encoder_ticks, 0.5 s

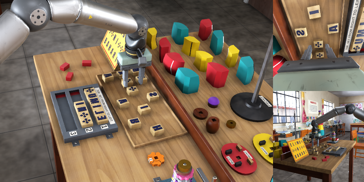R joints -23 53 -10 64 9 63 103, 671 205 841, 0 0 -100, -100 -1 0, 47. Torso joints 446. Base. Camera 277 -789 1643, 30 73 -62, 94 -34 5
1786,2654,1938,2780,2148,2768,3217,47,446,0,0,2048

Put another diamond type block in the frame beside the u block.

1786,2671,1939,2788,2151,2739,3215,47,446,0,0,2048
